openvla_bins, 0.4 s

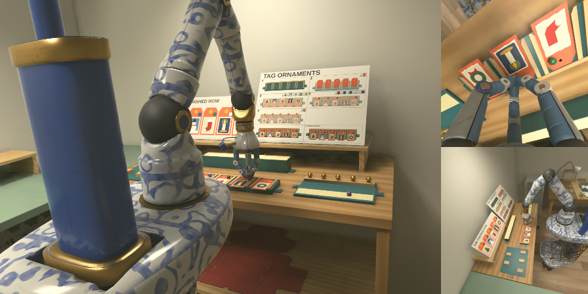R 93 90 1084, 9 97 25, -5 -24 97, 0, tips 0 -8 146, 7 3 147, -8 4 147. Base. Camera 1248, -9 -97 -24

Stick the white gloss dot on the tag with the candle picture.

127 122 127 128 128 128 0 128 130 128 126 127 126 130 127 127 128 128 128
